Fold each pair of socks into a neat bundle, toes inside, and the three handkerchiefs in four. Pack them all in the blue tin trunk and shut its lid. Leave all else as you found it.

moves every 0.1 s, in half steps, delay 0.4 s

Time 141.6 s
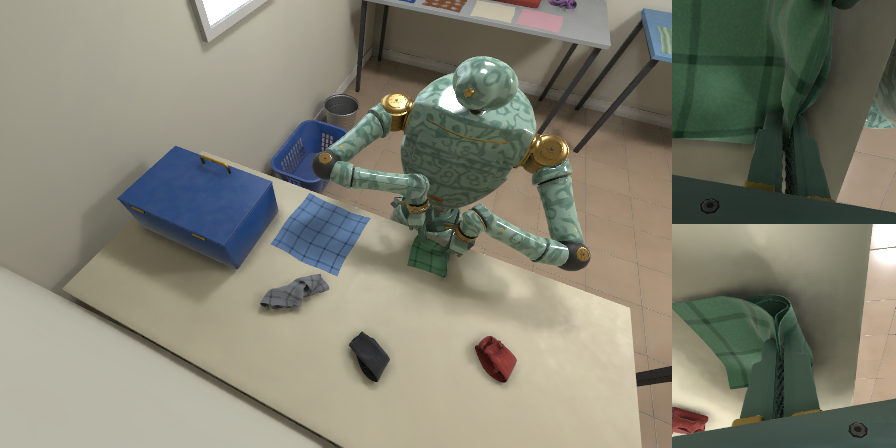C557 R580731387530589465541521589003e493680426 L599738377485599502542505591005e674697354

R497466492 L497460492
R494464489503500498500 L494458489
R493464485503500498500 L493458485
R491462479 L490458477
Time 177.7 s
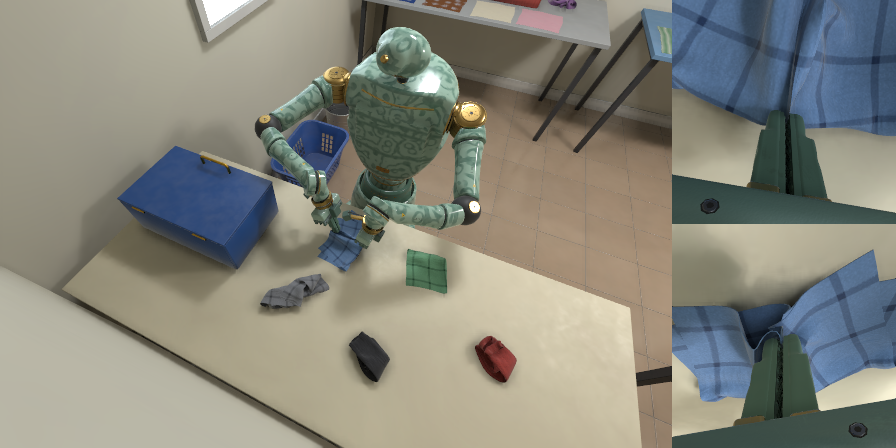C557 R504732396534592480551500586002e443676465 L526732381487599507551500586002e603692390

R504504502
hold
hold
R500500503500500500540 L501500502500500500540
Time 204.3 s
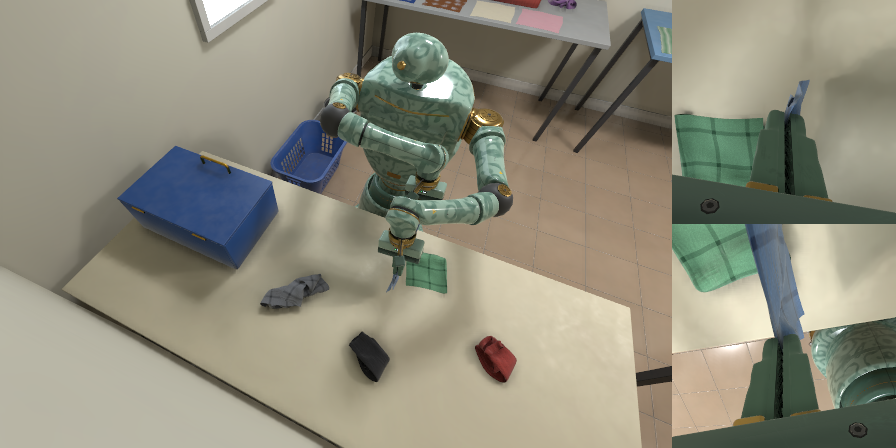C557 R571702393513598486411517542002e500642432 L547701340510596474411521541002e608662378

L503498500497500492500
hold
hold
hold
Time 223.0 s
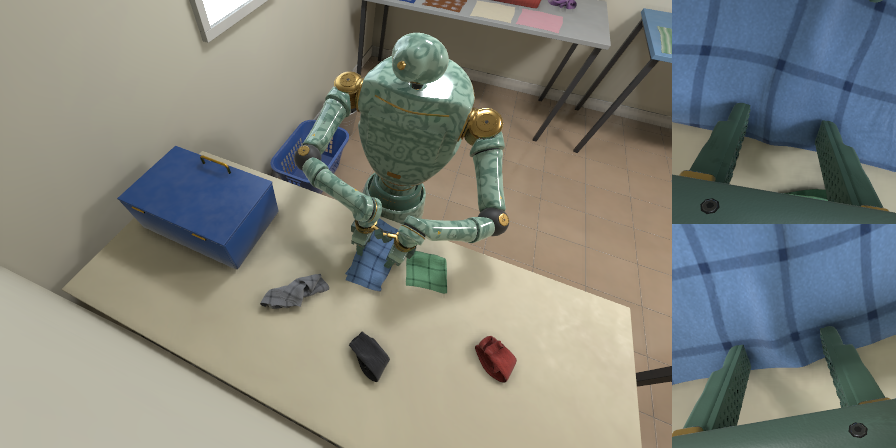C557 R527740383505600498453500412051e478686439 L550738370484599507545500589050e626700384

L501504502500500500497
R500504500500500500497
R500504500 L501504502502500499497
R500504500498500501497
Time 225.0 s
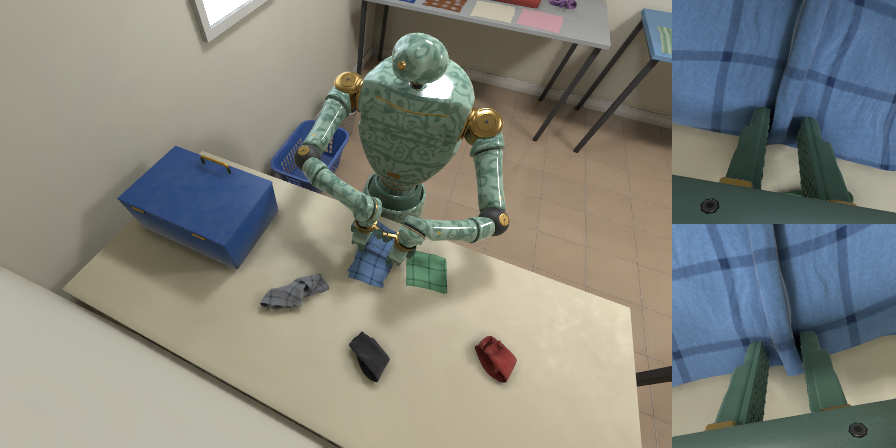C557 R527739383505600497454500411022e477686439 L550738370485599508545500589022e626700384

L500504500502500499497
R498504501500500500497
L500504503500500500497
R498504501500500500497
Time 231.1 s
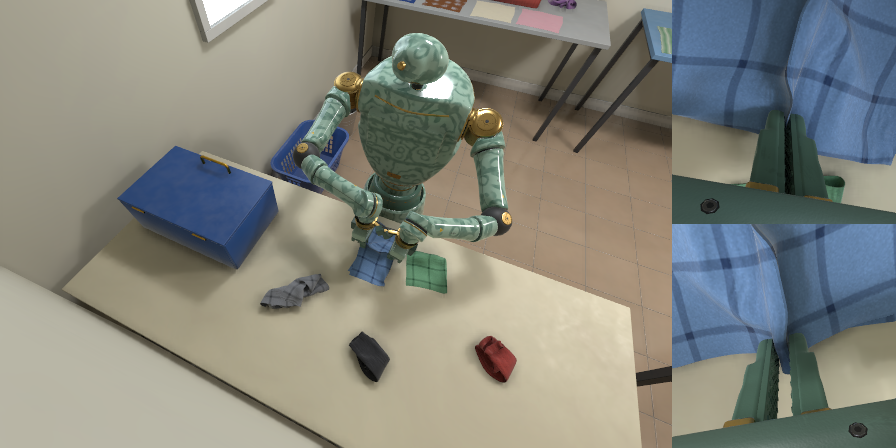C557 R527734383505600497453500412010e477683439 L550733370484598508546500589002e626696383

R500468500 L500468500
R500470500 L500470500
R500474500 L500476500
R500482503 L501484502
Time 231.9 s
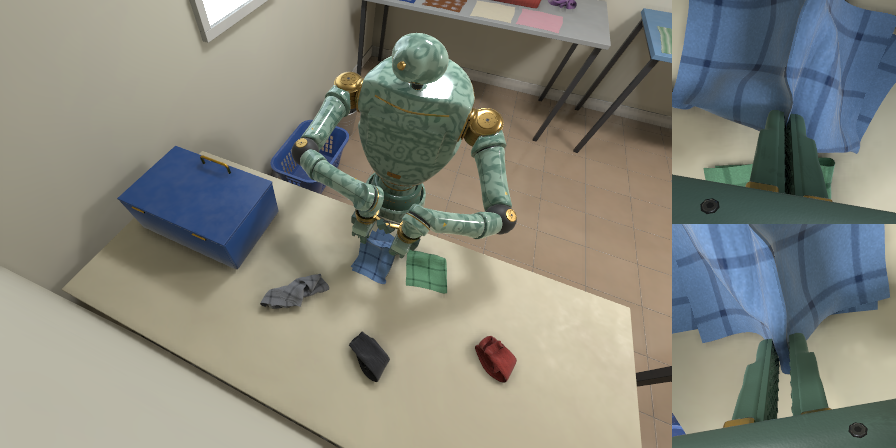C557 R527725383505600497453500412010e476678438 L550724370484598508546500589002e626690381

R500498500
R500502500 L500504500
R501510502499500498500 L503510500
R502516503 L503516500
R504516502499500498500 L503516500
R503518500499500498500 L503516500e499516506
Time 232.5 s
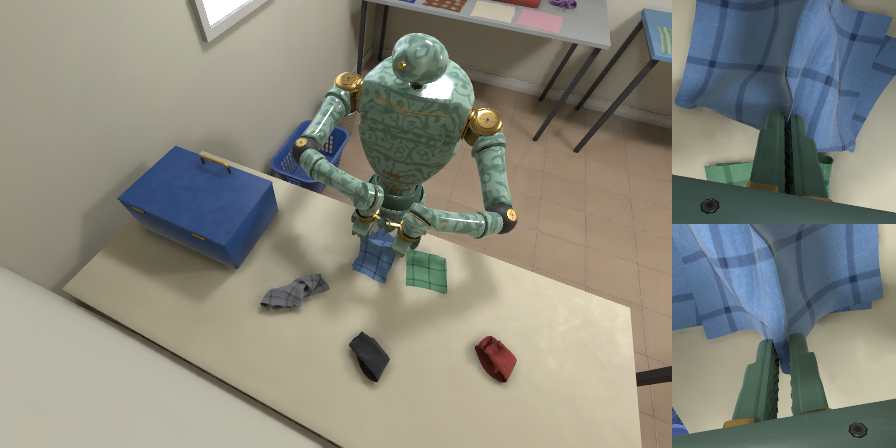C557 R527725383505600497453500412010e476677438 L550724370484598508546500589002e626690380

R503518500498500497500 L504516499e499518506
R501512502 L503512500
R500506503
hold
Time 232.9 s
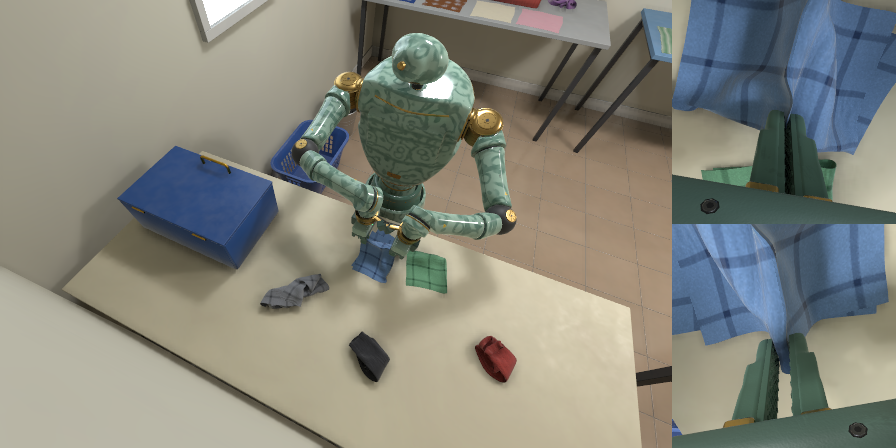C557 R527728383506600497453500412010e476680439 L550727370484598508545500589002e627692381

hold
L500500500
R501500502500500500536
R501502502
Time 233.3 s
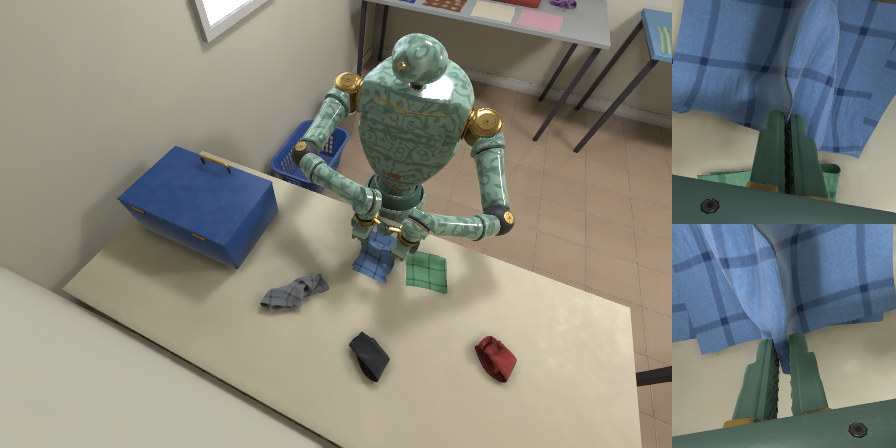C557 R528731383508600496453500412010e476682439 L550729370484598508546500589002e627694382

R503506500499502498500
R504510499
R504512499500502497500
R506512501500502497500
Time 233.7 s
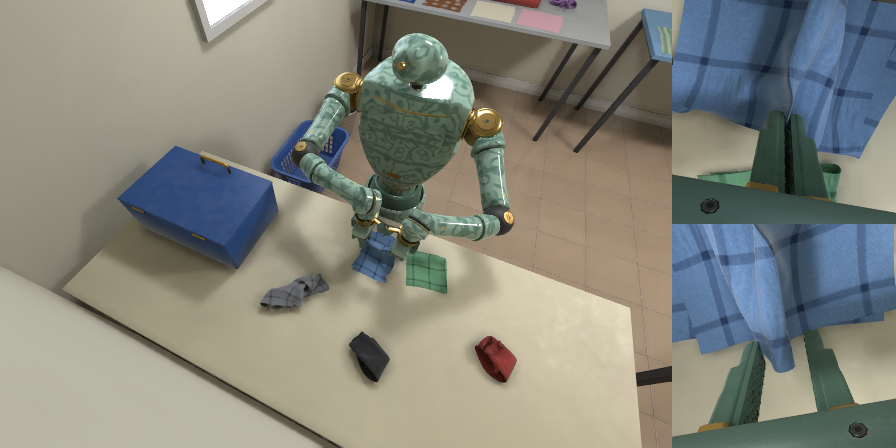C557 R528731383508600496453500412046e476682439 L550729370484598508546500589002e627694382

R506512501498502497500
R504512499498502497500
R503510500
R503508500499502498500
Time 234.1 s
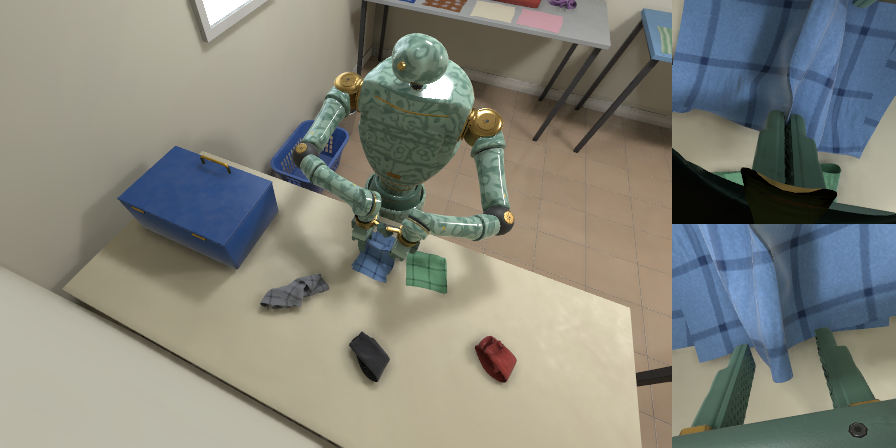C557 R528734383509599496452501413046e476684440 L550729370484598508546500589002e627694382

R503504500
R500502500
hold
hold
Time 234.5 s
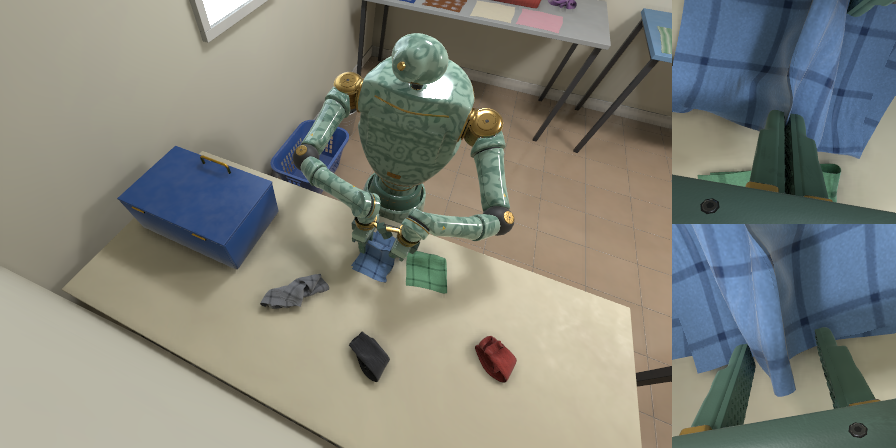C557 R529736383511599494451500413046e476686440 L550729370484598508546500589002e627694382

hold
R501500502500500500497
R503500500
R506502501500500500497
R506502501
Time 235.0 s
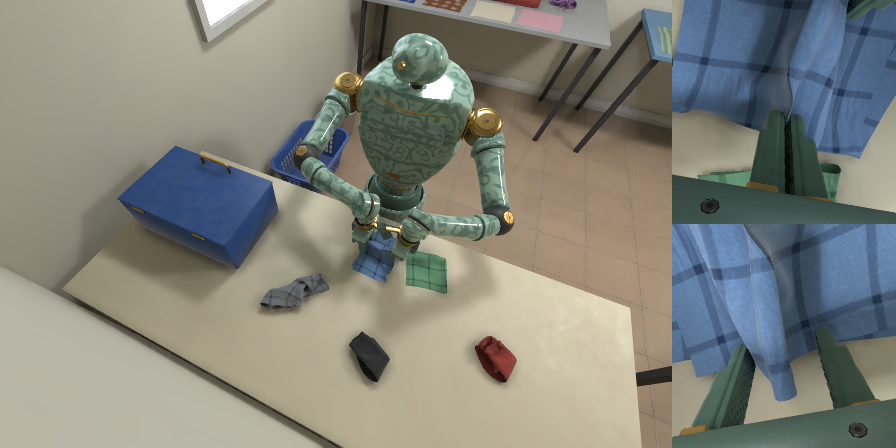C557 R529737382511599494450500413046e476687440 L550729370484598508546500589002e627694382

R504502499500500500497
R504502499
R503500500500500500497
hold
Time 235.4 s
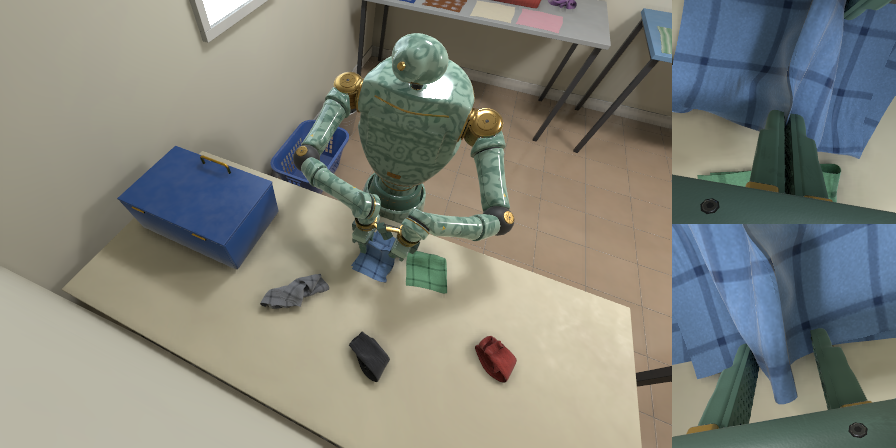C557 R530737382511599494450500413040e476687440 L550729370484598508546500589002e627694382

R501498502500500500497
hold
R501498502500500500497
hold
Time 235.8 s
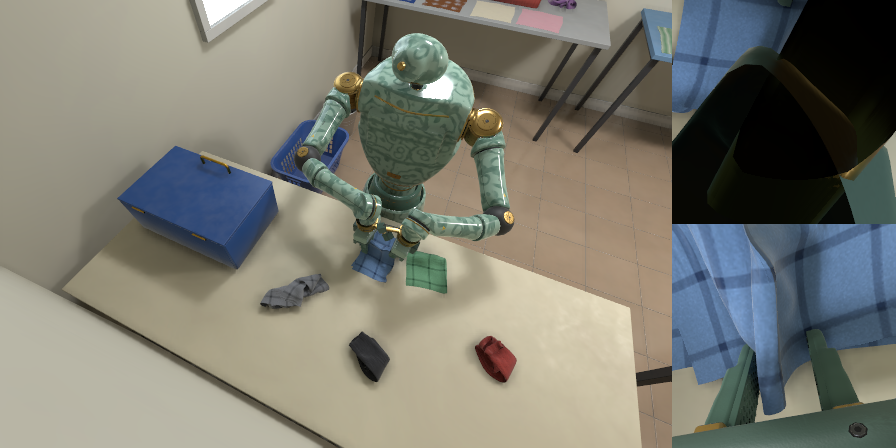C557 R530737382511599494450500413034e477687440 L550729370484598508546500589002e627694382

R500498500498500501497
hold
R501500502500500500497
hold
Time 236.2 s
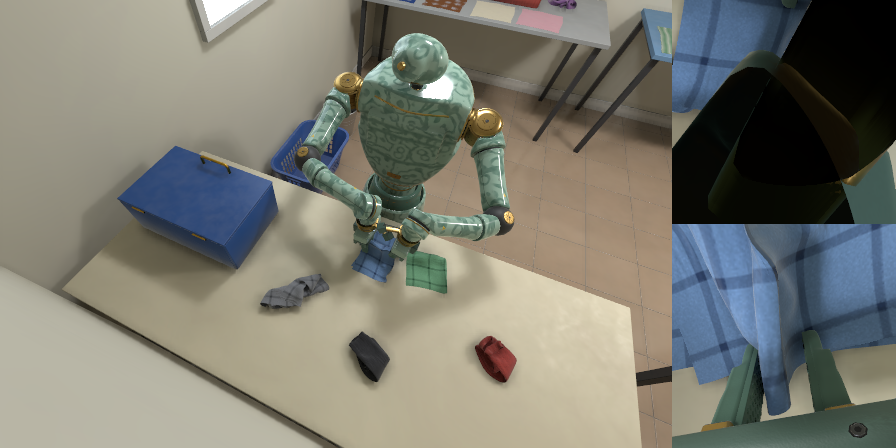C557 R530737382511599494450500413028e477687440 L550729370484598508546500589002e627694382

R500500503500500500497
hold
R500498500500500500497
hold
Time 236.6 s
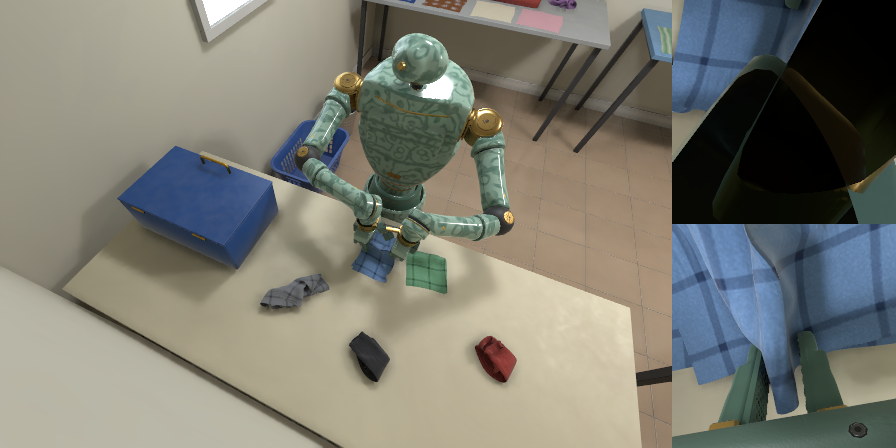C557 R531737382511599494450500413022e477687440 L550729370484598508546500589002e627694382

R500498500500500500497
hold
R500498503500500500497
R501498502
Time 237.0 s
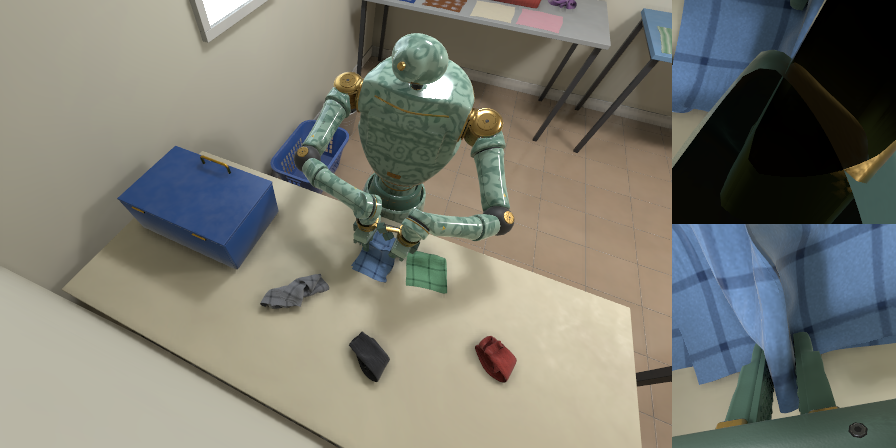C557 R530737382511599494450500413016e477687440 L550729370484598508546500589002e627694382

R501500502500500500497
hold
R500500500500500500497
R500498500
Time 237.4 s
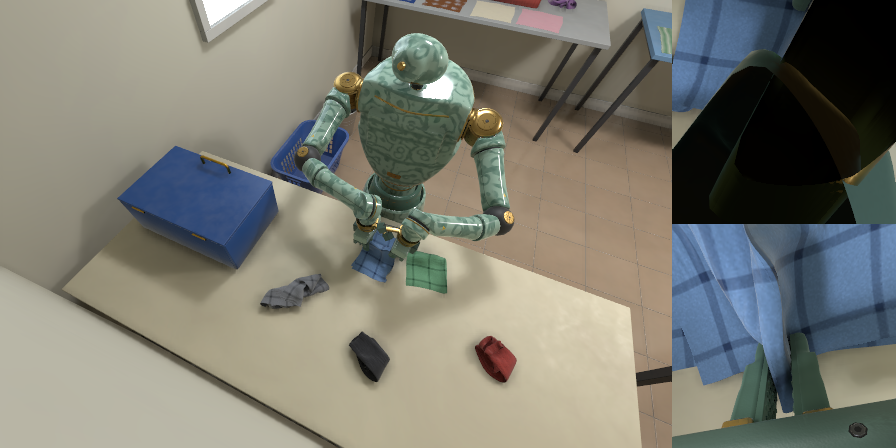C557 R530737382511599494450500413011e477687440 L550729370484598508546500589002e627694382

hold
hold
hold
R500500503500500500490 L501498502500500500490
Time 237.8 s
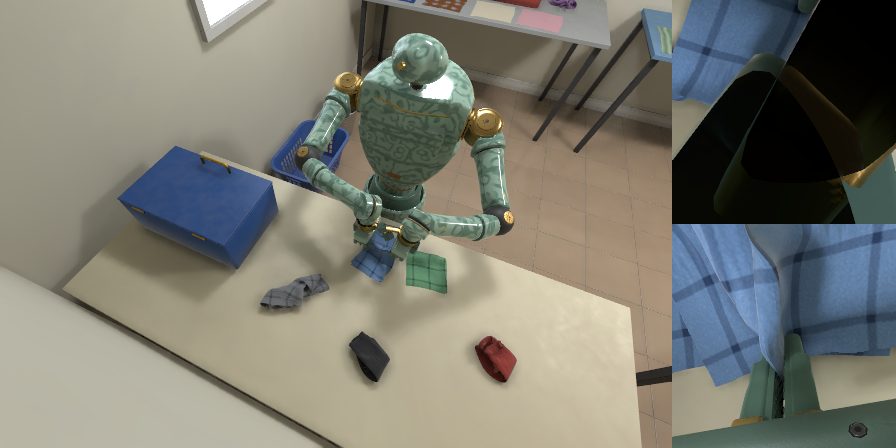C557 R530737382511599494450500413004e477687440 L550729370484598508546500589002e627694382

hold
hold
R500500500
hold
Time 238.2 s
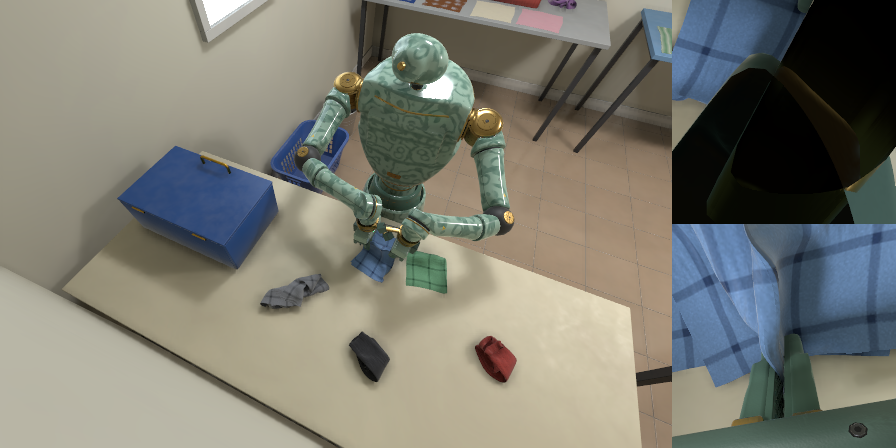C557 R530737382511599494450500413004e477687440 L550729370484598508546500589002e627694382

hold
R500490500498500501504 L500490500500500500504
R500480500 L500480500
R500468500500498500500 L500468500
R498460501 L500462503
R497456500 L500458503
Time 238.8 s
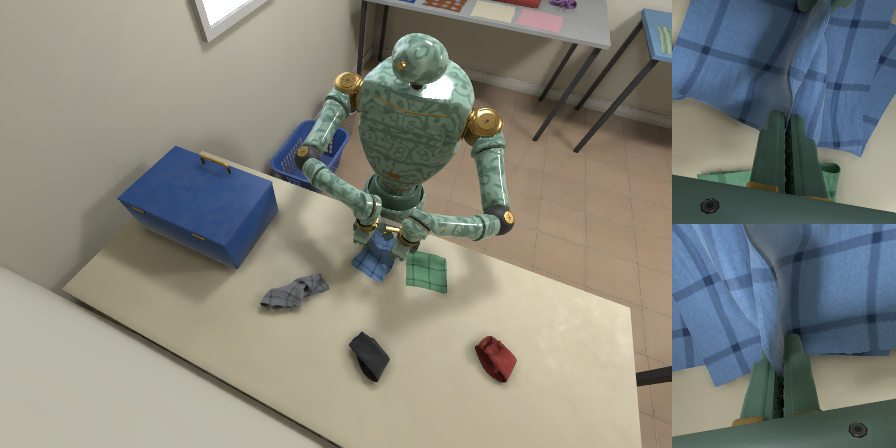C557 R530737382511599494450500413003e477687440 L550729370484598508546500589002e627694382

R497458500500498500500 L500458500
R497458500 L500460500
R498458497500498500500 L498460501
R495456497500498500500 L498458501500498500500
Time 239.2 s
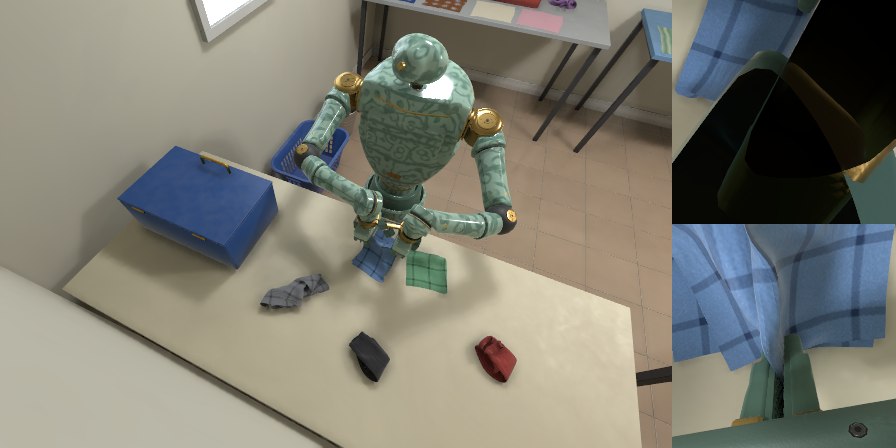C557 R530732382511599494451500413003e477684439 L550724370484598508546500589002e626690380

R495454497500496500500 L497456500
R494454495 L495456497500498500500
R494458495500498500500 L494458495
R491464492498496501500 L492466493499498498500
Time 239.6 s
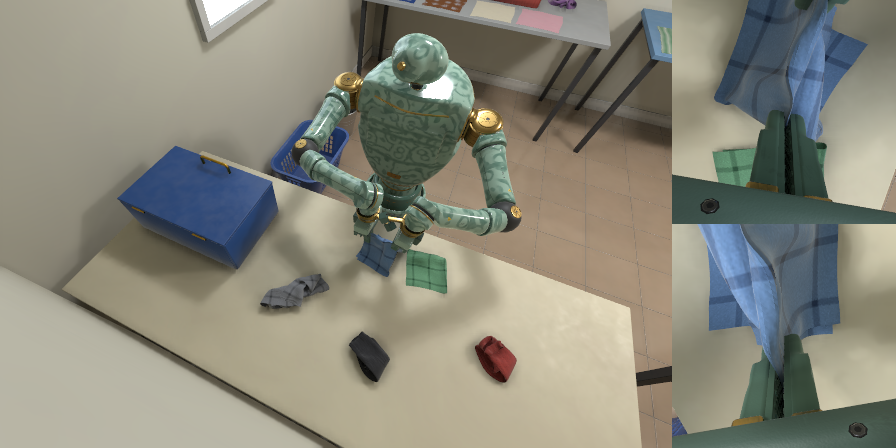C557 R529722381511599494452500412003e476676438 L550714370484598508545500589002e626682378

R490470487497496502500 L491472492497498500500
R486474478494496502500 L486474483494498502500e484492499
R481478469492496503500 L483478472492498503500
R477484464492496503500 L481484466491498505500
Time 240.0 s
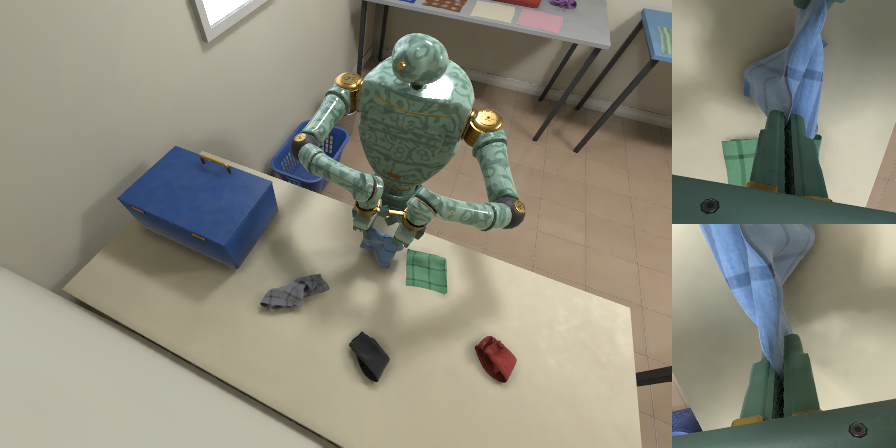C557 R528713380511599494454500411003e476670437 L549705369484598508544500590002e624675377

R478490462492496503500 L480490465491498505500
R480494462492498503500 L480496465492498503500
R482498464492500503500 L480500465492500503500
R480500462492500503500 L481502466492500503500
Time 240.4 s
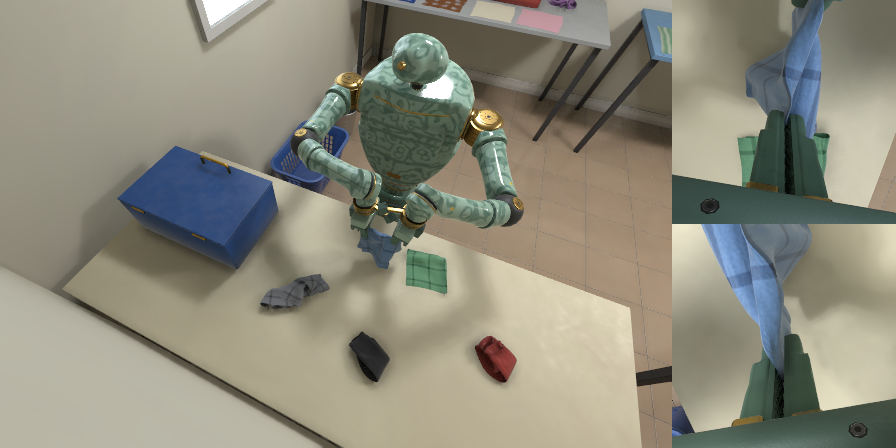C557 R524708375509599491457496410003e477666436 L546701364483598504543504590002e620674377

R482502464492500503500 L483502468492500503500
R485502471492500503500 L486502473494500502500
R490502480 L491502482495500504500
L495502491
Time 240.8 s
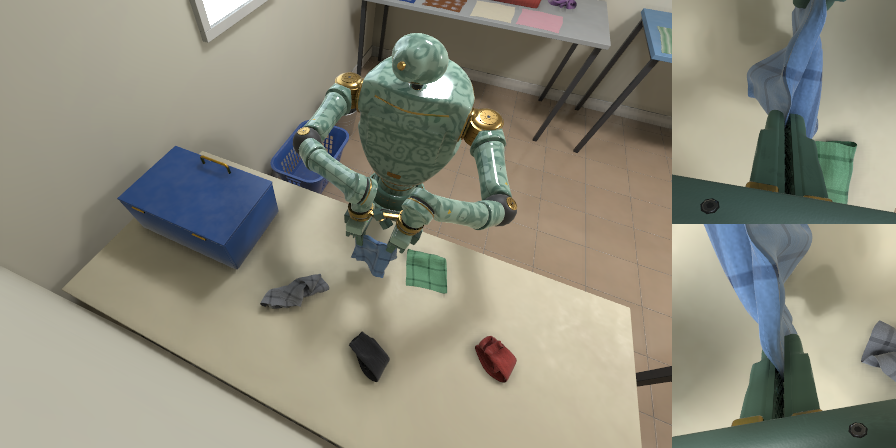C557 R520707367507599486458490410003e480665435 L541700357480598499542510590002e615674377

R500500497
hold
L501498502
R500498503
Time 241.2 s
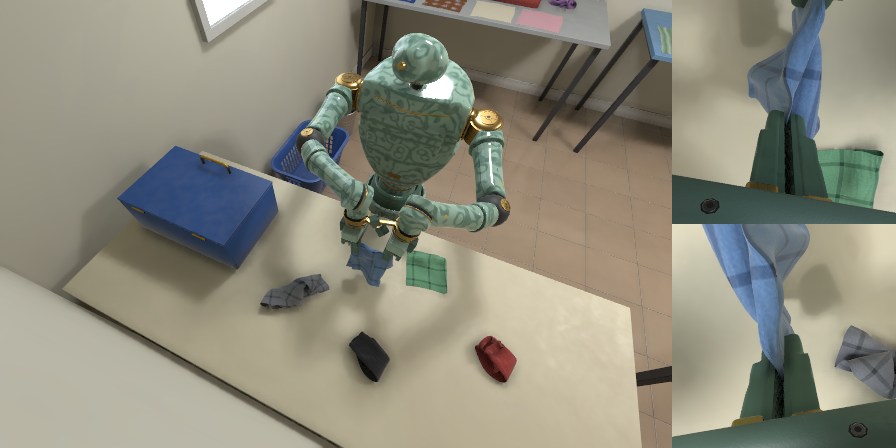C557 R517708361505598483458487410003e482665434 L539701352478597495542514590002e613676378

hold
hold
hold
hold
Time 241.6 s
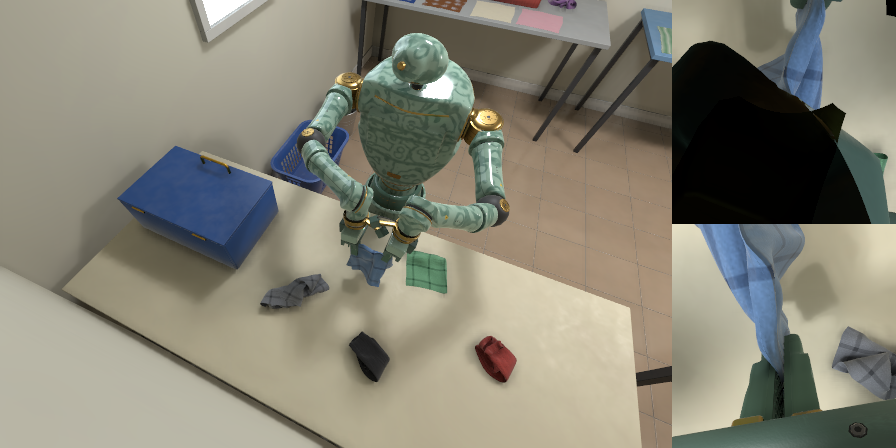C557 R517708361505598483458486410003e482665434 L539701351478597495542514590002e613676378

hold
hold
R500498500
R498498494498500501500 L498500494497500500500
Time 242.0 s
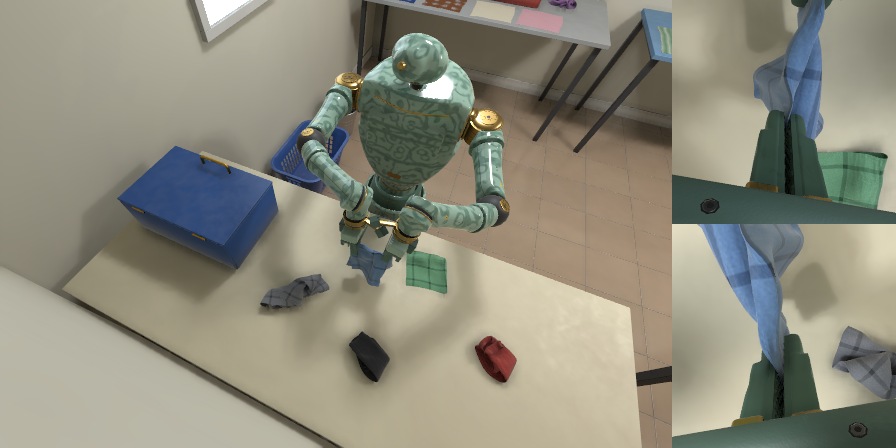C557 R517708361505598483458486410003e482665434 L539701351478597495542514590002e613676378

R495498487494500502500 L495500487496500501500
R491500479492500503500 L490500480494500502500
R488500471491500505500 L487502477491500505500
R487500470491500505500 L488502474491498505500
R487500470490500503500 L489502473491500505500e484514505
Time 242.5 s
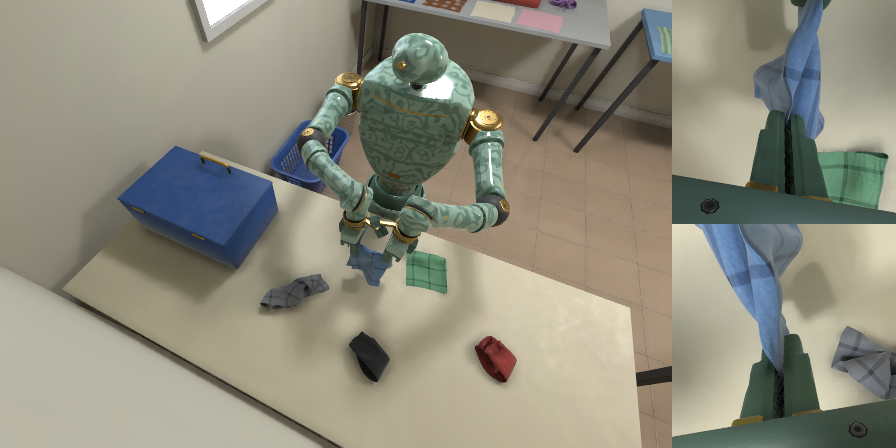C557 R516708360505598482458486410003e482665434 L539701351478597494542515590002e612676378

R490500477492500503500 L490502480492500503500
R493498485494500502500 L492500486494500502500
R497498492
L499498498
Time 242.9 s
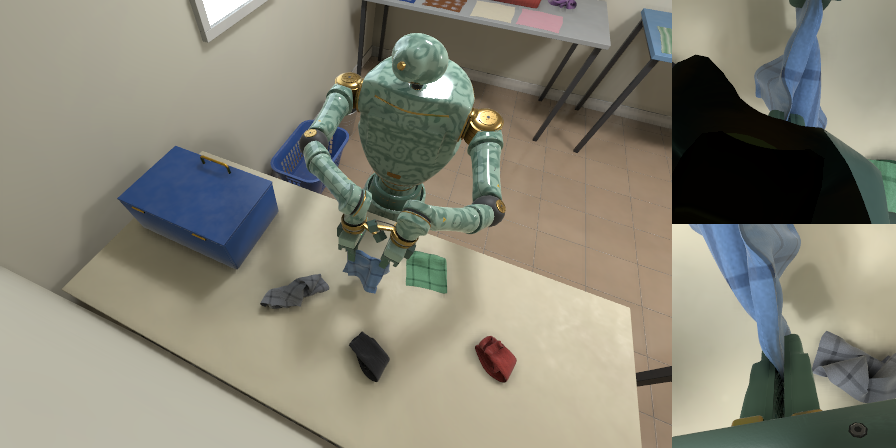C557 R514708355502597477459480411003e484665433 L536701346476596490541520589002e610677378

hold
hold
hold
hold
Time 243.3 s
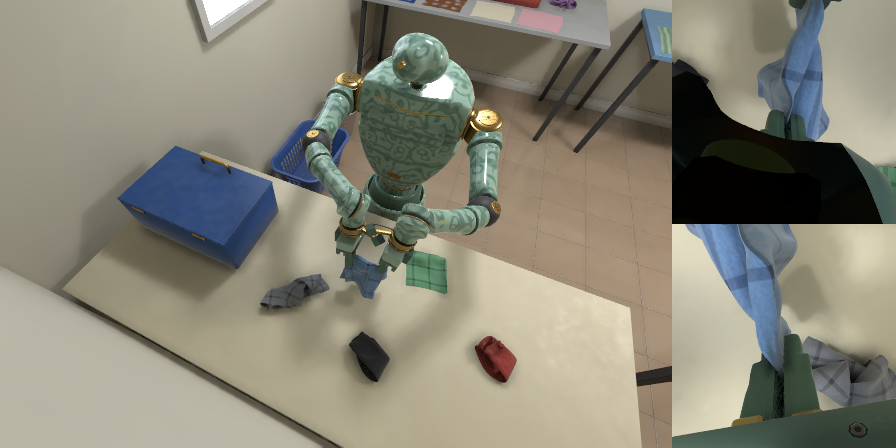C557 R512708351501596473459476412003e486665433 L534702342474596486541524588002e608678379

hold
L502498503
hold
L501498502
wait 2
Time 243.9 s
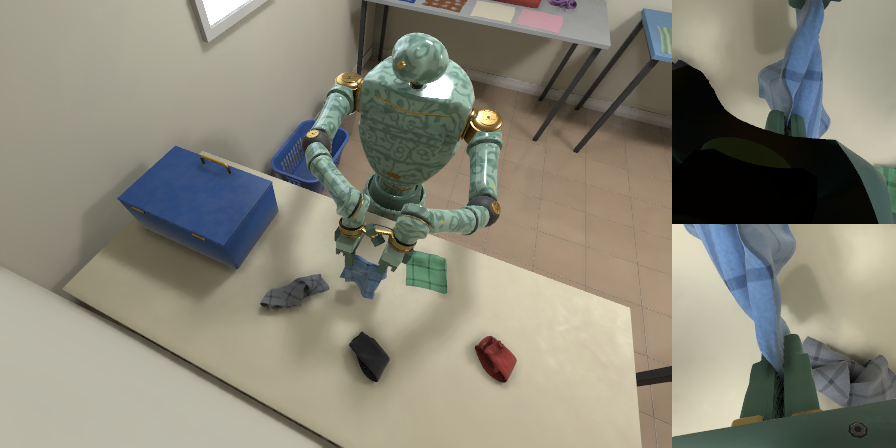C557 R512708351501596473459476412003e486665433 L534702342474596486541524588002e608678379

hold
R503502508498500501500 L502502509498500501500
R507506515495500504500 L506508518497500502500
R510512523492500503500 L512514526494500502500
R512514529492500503500 L515516529494500502500
R513516530491500505500 L515516532494500502500
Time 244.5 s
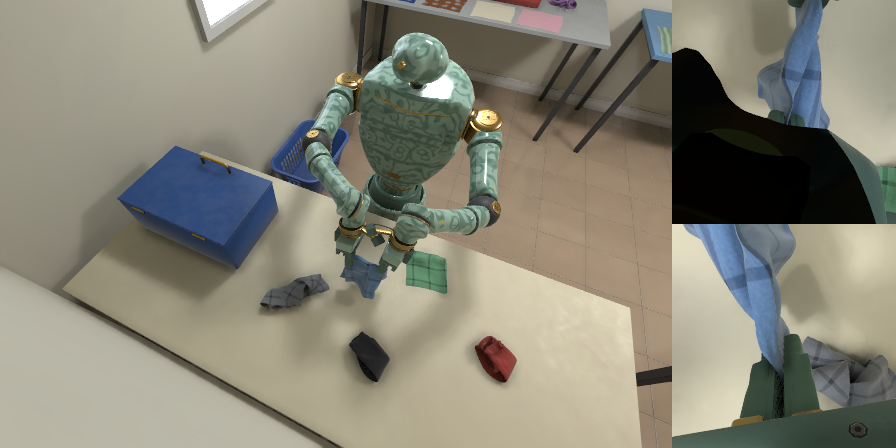C557 R512708351501596473459476412003e486665433 L534702342474596486541524588002e608678379

R515516532491500505500 L516516533494500502500
R515514532492498503500 L517516535495500504500
R515512532492500503500e475508514 L514514535497500502500
R513514533494500502500e477502513 L514514535496500501500
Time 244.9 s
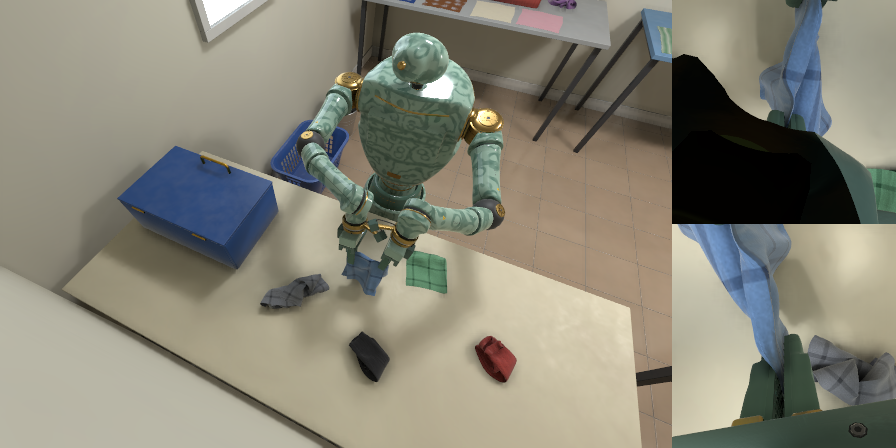C557 R514711355499595469460471413003e480668435 L536704347473595482540528587002e613682379

R514512535494500502500e479496512 L516512533496500501500
R516512533494500502500e482492509 L517512535497500502500
R516514533494500502500 L517514535497500502500
R515514532497500502500 L514516535
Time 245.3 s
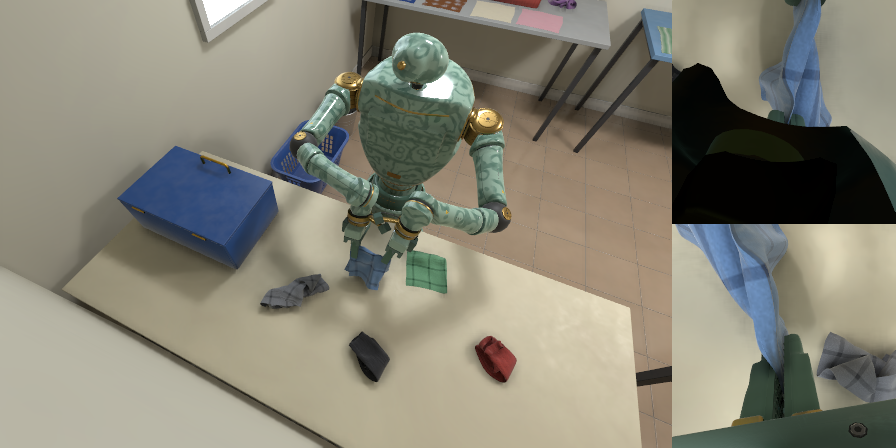C557 R518715362496592462461463416003e473671439 L540708355471593478540533586002e621687380

R513516533497500502500 L514516535497500500500
R513516533497500502500 L514518535
R513518533494500502500 L516518533
R513520530 L516518533498500501500
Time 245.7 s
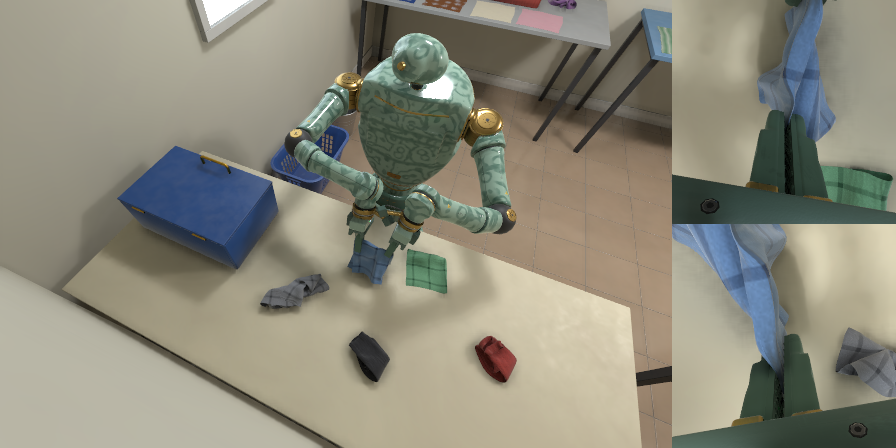C557 R520717368494591458461460417003e471671440 L543711361469592476539536585002e626690380

R515520529497500502500 L515520532
R514520527497500502500 L515522532e514520512
R514520527 L515522532502500499500
R512520529496500501500 L515524532
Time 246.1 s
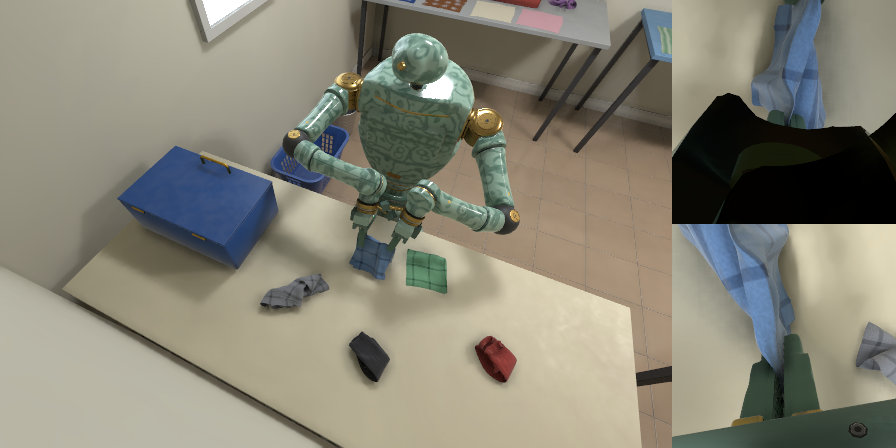C557 R524721376493589455462456419003e468673442 L546715369469591474539537584002e631693382

R512522529 L513526530502500499500
R512522526497500502500 L513526530
R513522523 L513526530503500498500
R512524526 L513528530
